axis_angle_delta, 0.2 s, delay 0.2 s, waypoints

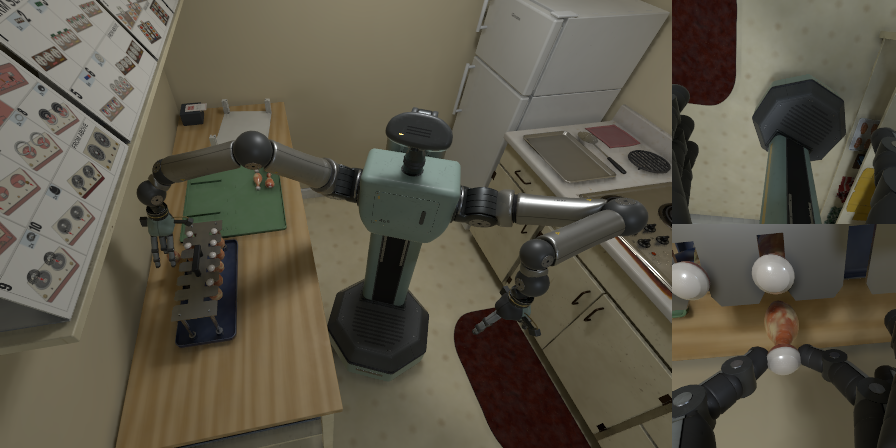R 365 -744 180, 5 -11 -99, 92 40 0, 18, tips 0 -19 144, 23 78 145, 0 17 146, -23 78 145. L 354 340 131, 0 1 -100, 48 -88 -1, 126, tips 0 76 145, 23 -74 147, 0 -74 147, -23 -74 147. Base. Camera 953 -29 1106, -66 -16 -74, -24 97 1

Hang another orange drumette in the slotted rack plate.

right position: 4.9 2.2 -0.4; rotation: 0.75 -0.65 0.15 0.5; gripper: 0.4; thumb: 0.0 0.8 -0.3; index: 0.0 0.0 0.0; middle: 0.0 -1.2 -0.5; ring: 0.0 0.0 -0.1
left position: 0.0 0.0 0.0; rotation: -1.00 0.04 0.06 0.4
base: 0.0 0.0 0.0
